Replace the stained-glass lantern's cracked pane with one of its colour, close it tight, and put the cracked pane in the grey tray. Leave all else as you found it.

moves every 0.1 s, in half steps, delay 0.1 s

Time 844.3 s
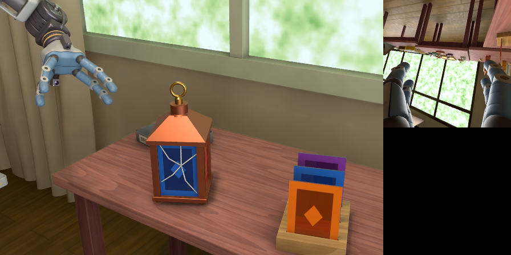C524 R435584487540547421581522554126t518426647i518574647m482574647r482426647e337496528

hold
B500496498
B500485494
B500470488
B500456482
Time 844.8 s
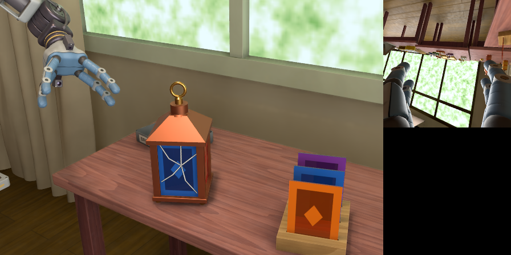C524 R439584483539547421582522553126t518426647i518574647m482574647r482426647e339496526

B500447478
B501441476
B503439475
B504441476
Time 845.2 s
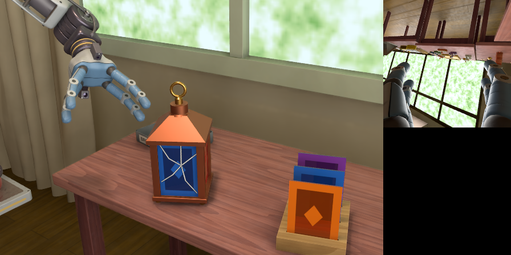C524 R458584459534547418585522548126t518426647i518574647m482574647r482426647e359496510

B504449478
B504459482
B503472488
B502486494
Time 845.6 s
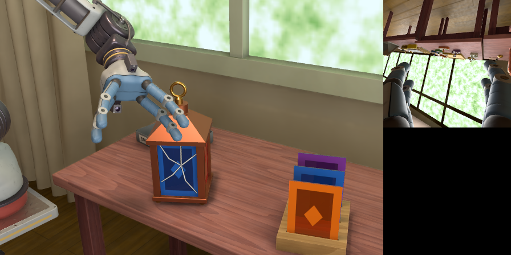C524 R475584437529547416588522542126t518426647i518574647m482574647r482426647e381496492

hold
hold
hold
hold
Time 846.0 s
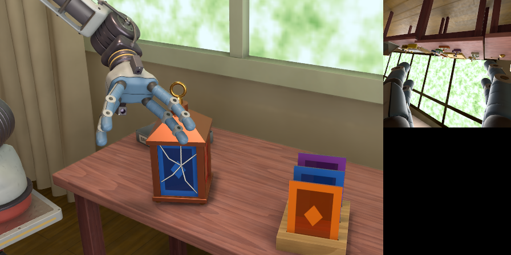C524 R476584435528547416588522542126t518426647i518574647m482574647r482426647e384496490

hold
R499496516508506491500t500502500i500498500m500498500r500502500
R498492537521514481500t500506500i500494500m500494500r500506500
R498484562534526469500t500509500i500491500m500491500r500509500
R498480582545536460500t500510500i500490500m500490500r500510500
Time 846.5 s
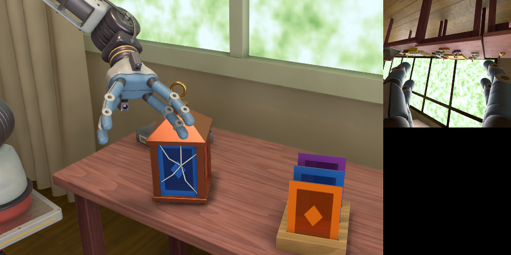C524 R476583439527551418591513539126t518429647i518571647m482571647r482429647e382495490

R498476600551546455500t500509500i500490500m500490500r500510500
R499476607555552453500t500507500i500490500m500490500r500510500
R500478608556560455500t500506500i500489500m500489500r500511500
R502478607557564459500t500505500i500489500m500489500r500511500
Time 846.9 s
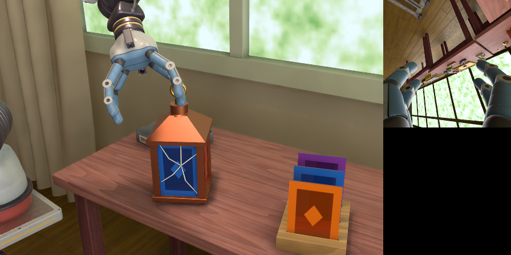C524 R475579459522570432597475506102t518441647i518558647m482558647r482442647e376495490

R507484611554568466500t500506500i500489500m500489500r500511500
R510488611552574470500t500507500i500489500m500489500r500511500
R516494609552578475500t500508500i500489500m500489500r500511500
R519498607550580479500t500508500i500489500m500489500r500511500
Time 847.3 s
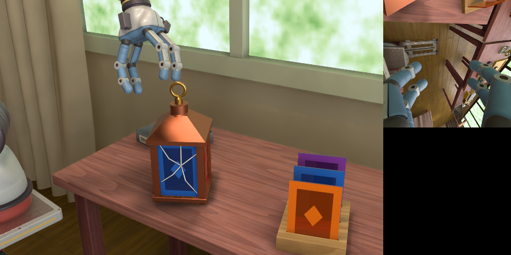C524 R476575483515588454575460447081t518448647i518545647m482545647r482455647e378495490

R527506608547582486500t500509500i500489500m500489500r500512500
R532512604545582490500t500509500i500488500m500488500r500512500
R536520593540576497500t500509500i500488500m500488500r500512500
R535522582536568500500t500509500i500488500m500488500r500512500
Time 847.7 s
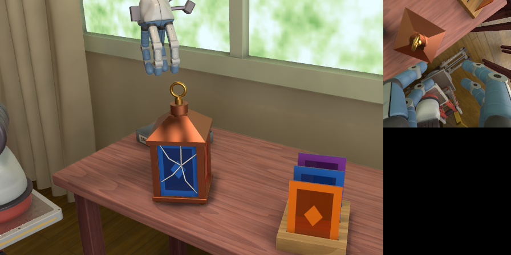C524 R480576506506598480526480405058t518459647i518532647m482532647r482468647e388496493

R531520560525552503500t500510500i500488500m500488500r500512500
R522514539517534502500t500511500i500494500m500494500r500506500
R512510519508518501500t500511499i500495499m500495499r500505499
Rt500511499
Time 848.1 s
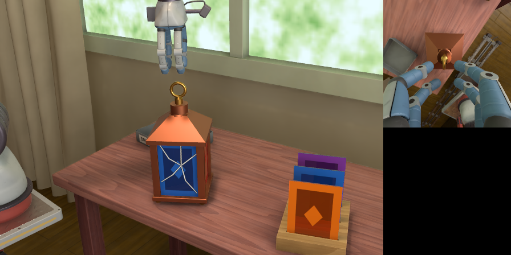C524 R486580520500600498487498401033t518471647i518519647m482519647r482481647e397497495

R500500500t500506500
R500500500t500505500r500501500
Rt500501499i500497499m500497499r500503499
Rt500508497i500487496m500487496r500513496
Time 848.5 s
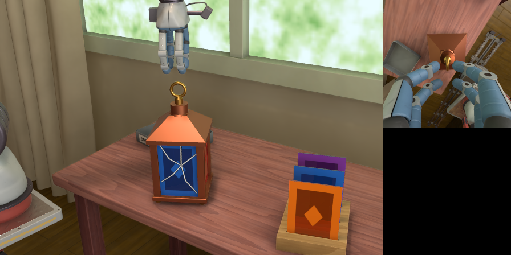C524 R487581521500600500484500401021t518481647i518517646m482517646r482483646e398497496

Rt500500501i500500501m500500501r500501500
R498500501t500506499i500493498m500493498r500507498
Rt500498501i500506502m500506502r500493502
Rt500499501
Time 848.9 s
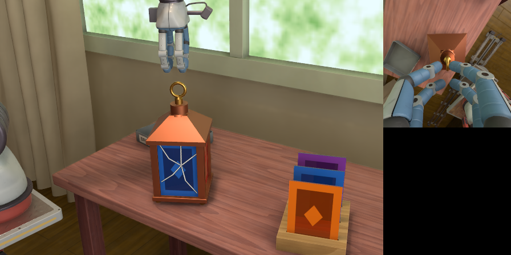C524 R486581521500600500485500401012t518484646i518512645m482512645r482489645e398497496

Rr500494502
hold
R502510499t500503500i500497500m500497500r500503500
R505526496t500506500i500496500m500496500r500505500
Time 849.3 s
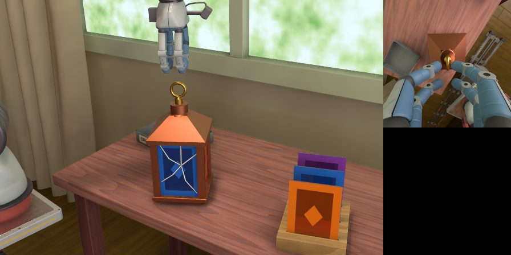C524 R486581521500600500485500401016t518483647i518516646m482516646r482484646e398497496

R506538495501502502500i500495500m500495500
R505538496t500505500i500496500m500496500r500505500
R502528499500500500500t500506500i500496500m500496500r500505500
R500518500499498498500t500506500i500495500m500495500r500505500
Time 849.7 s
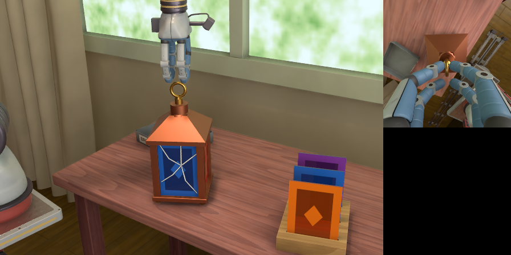C524 R487587520499600500484500401006t518489647i518511646m482511646r482489646e400498496

R500512500500486500500t500505500i500495500m500495500r500505500
R500510500500466500500t500501500i500495500m500495500r500504500
R500508500500438500500t500506497i500492496m500492496r500508496
R499508498500406500500r500509495
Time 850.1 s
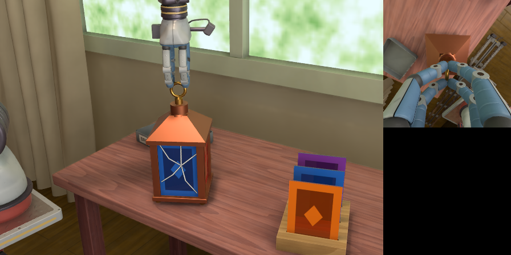C524 R487590520500600500495500400000t518495647i518507647m482507647r482492647e401498496

R499510498500388500500m500494497
R499508498500382500500m500495497r500508497
R499508498500380500500
R500508497500380500500
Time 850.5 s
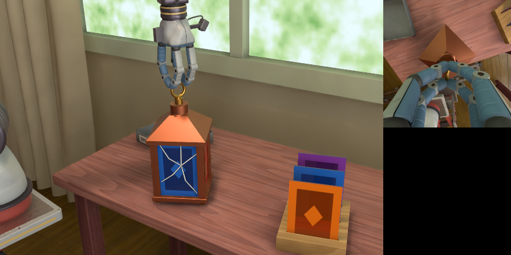C524 R487590520501600500565500424000t519497646i518507646m482505645r482493646e401498496

R500506497498380501500
R502506499498380501500
R502508499500382500500
R500508497500382500500
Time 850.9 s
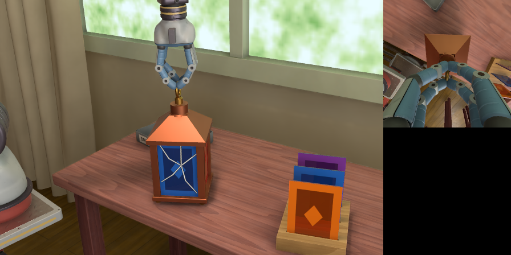C524 R487590520500600500600500500000t519497646i518507646m482505645r482493646e401498496

R500506497500380500500
R502506499500380500500
R502508499500380500500
R502508499500380500500
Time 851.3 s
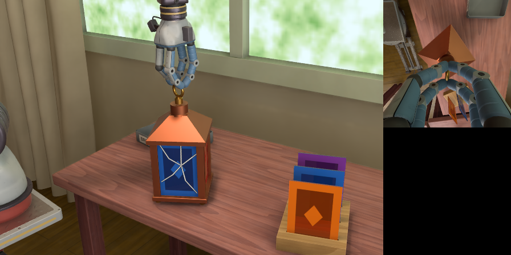C524 R487590520500600501565499576000t519497645i518507646m482505645r482494646e400498496

R502506499500380500500
R502506499499382498500
R502508499499382498500
R500508500500380500500
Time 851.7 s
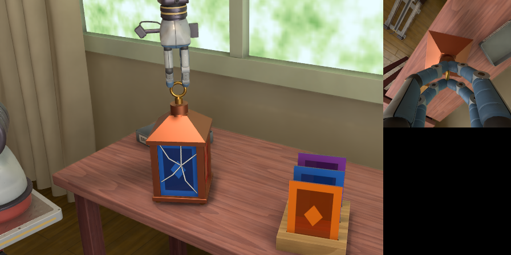C524 R487590520500600501484499599000t519497645i518508646m482506645r482494646e400498496

R500506500498380501500
R500506500500380500500
R500508500500380500500
R500508500500380500500
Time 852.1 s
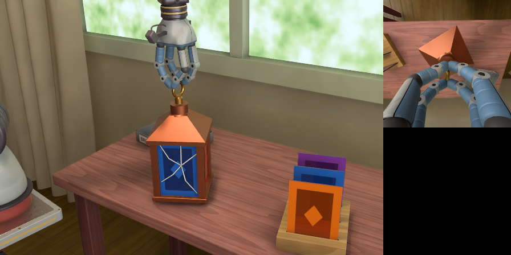C524 R487590520500600500414500551000t519497645i518508646m482506645r482494646e401498496

R500506500500406500500
R499508498500452500500
R499508498
hold
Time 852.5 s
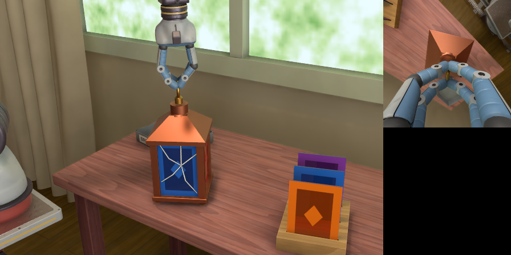C524 R487590520500600501400500490000t519497645i518508646m482506645r482494646e401498496

hold
R499494498498534501500t500502499i500494497m500495498r500505497
R499484498498568501500t500497500i500498499m500500499r500500499
R500488500500596500500t500492501i500504501m500505501r500494501
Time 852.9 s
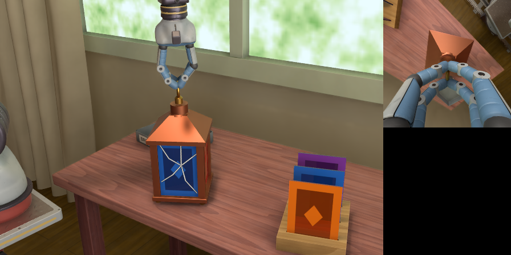C524 R487589520500600500400500498000t519497646i518507646m482506645r482494646e401498496

R501498502500612500500t500491501i500507501m500507501r500491502
R500504500500618500500i500506501
R500502500500618500500
R500500500500620500500
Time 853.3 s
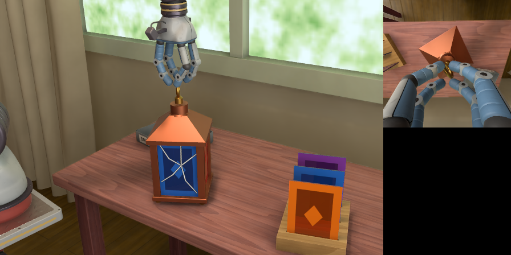C524 R487588520500600500427500569008t519488647i518512646m482512646r482488646e400498496

R500500500500620500500
R498500501500620500500
R498500501500620500500
R500500500500620500500
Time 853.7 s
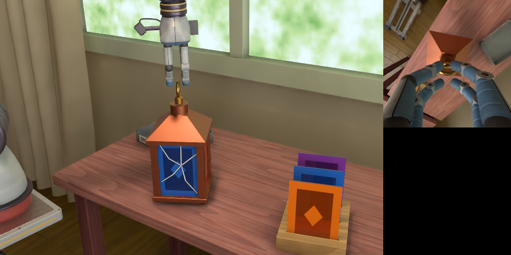C524 R487588520500600500507500600010t519487647i518513647m482513646r482487647e400498496

R500500500500620500500
R500500500500620500500
R500500500500618500500
R500506500500608500500
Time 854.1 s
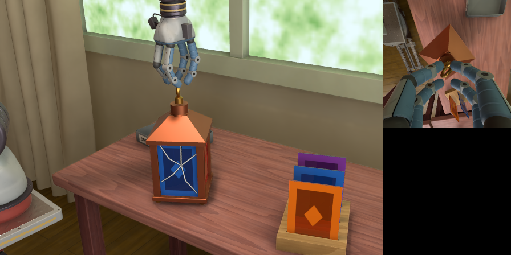C524 R487588520500600500581500558010t519487647i518513647m482513646r482486647e400498496

R500514500500592500500
R500526500500560500500
R500532500500520500500
R500524500500460500500
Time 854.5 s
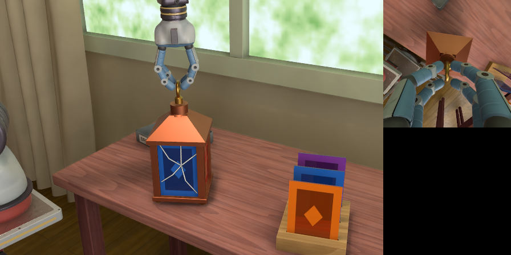C524 R487591520500600500600500497010t519487647i518513647m482513646r482486647e401498496

R500508500500408500500
R500500500500382500500
R500500500501378502500
R500500500501378502500
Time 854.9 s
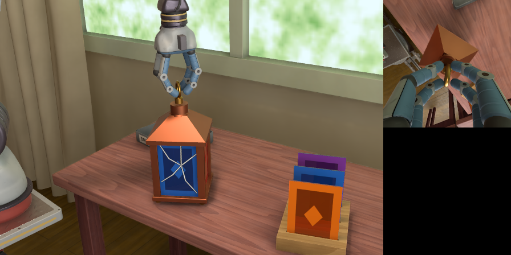C524 R487594520500600500588500548011t519487647i518514647m482513646r482486647e402498497

R500500500500378500500
R500500500500378500500i500499500
R500500500500378500500
R500500500500378500500i500498499
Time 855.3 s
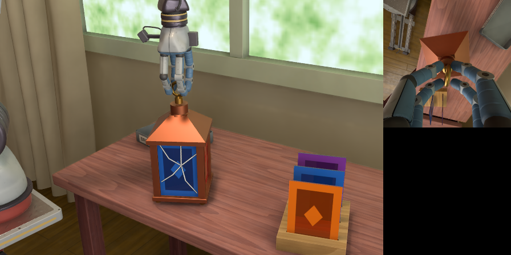C524 R487594520500600500517500598011t519487647i518514647m482513646r482486647e402498497

R500500500502378499500
R500500500500378500500
R500498500500392500500
R500486500500460500500
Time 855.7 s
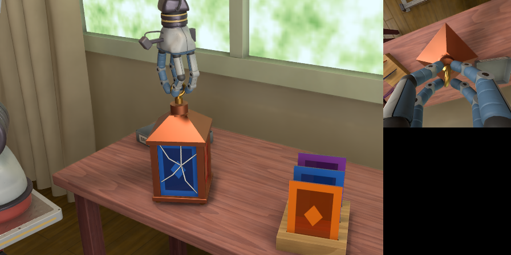C524 R487594520500600500434500575011t519487647i518514647m482513646r482486647e402498497

R499474498500538500500i500498500
R500472500500590500500
R500478500500612500500i500500501
R500486500500620500500i500501500
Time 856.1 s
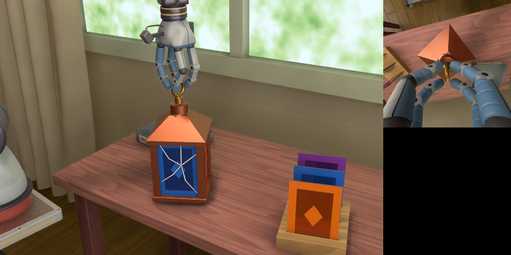C524 R487590520500600500442500582009t519487647i518512646m482513646r482486647e401498496

R500494500500620500500
R500500500500620500500
R500500500500622500500
R500500500500622500500
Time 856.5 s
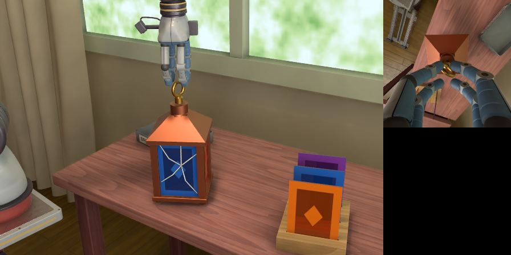C524 R487588520500600500526500597010t519487647i518513646m482513646r482486647e400498496

R500500500500620500500
R500500500500620500500
R500500500500620500500
R500500500500622500500
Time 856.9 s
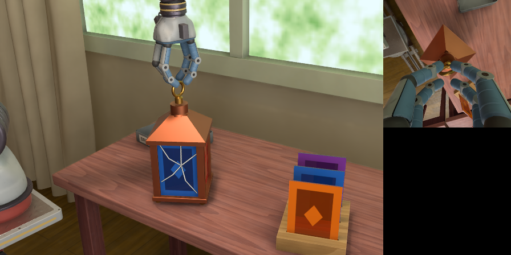C524 R487588520500600500591500541010t519487647i518513646m482513646r482486647e400498496

R500502500500620500500
R500506500500610500500
R500514500500592500500
R500526500500560500500
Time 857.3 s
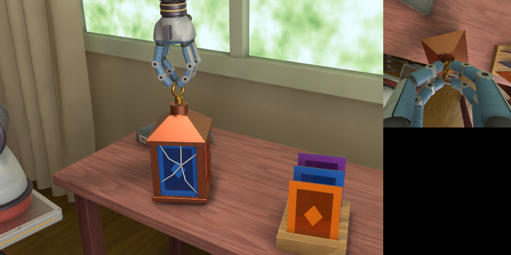C524 R487589520500600500590500457010t519487647i518513646m482513646r482486647e400498496

R500532500500520500500
R500522500500460500500
R500508500500408500500
R500500500500382500500
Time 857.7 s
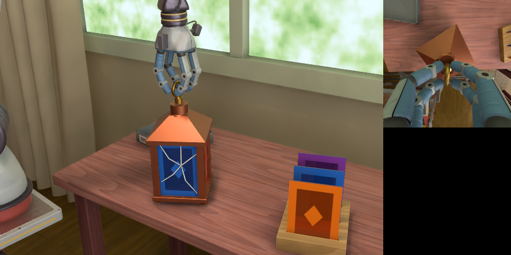C524 R487594520500600500584500445011t519487647i518514646m482513646r482486647e402498497

R500500500500378500500
R500500500500378500500
R500500500501378502500r500501499
R500500500501378502500i500499500r500501500
